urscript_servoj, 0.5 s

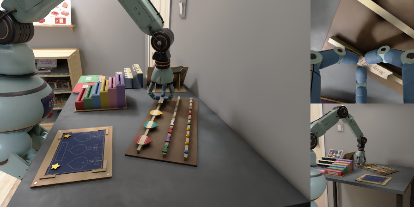R joints 14 42 89 18 40 85, 533 -100 21, 6 15 -99, -38 -91 -16, 15, tips 0 -15 131, 13 5 132, -15 7 132. Torso joints 257. Base. Camera 349 -848 336, 18 90 -40, 98 -19 2
servoj([0.2464, 0.7332, 1.5599, 0.3089, 0.7007, 1.4837])
rq_move(229)
set_thumb([0.000, -0.015, 0.131])
set_index([0.013, 0.005, 0.132])
set_middle([-0.015, 0.007, 0.132])
set_torso([0.257])
set_base([0.000, 0.000, 0.0000])

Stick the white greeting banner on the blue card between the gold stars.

servoj([0.2746, 0.6454, 1.6093, 0.2682, 0.7420, 1.2489])
rq_move(254)
set_thumb([0.000, -0.014, 0.131])
set_index([0.008, 0.005, 0.129])
set_middle([-0.010, 0.006, 0.129])
